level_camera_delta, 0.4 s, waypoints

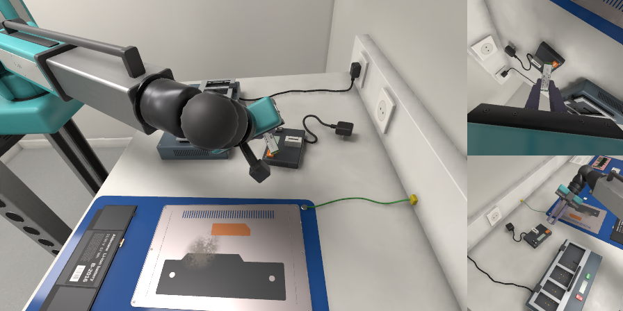R 27 352 460, 30 63 71, -90 43 0, 20. Camera 460, -8 67 74, 99 12 0

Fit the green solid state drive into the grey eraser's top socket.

R540476521553508520498
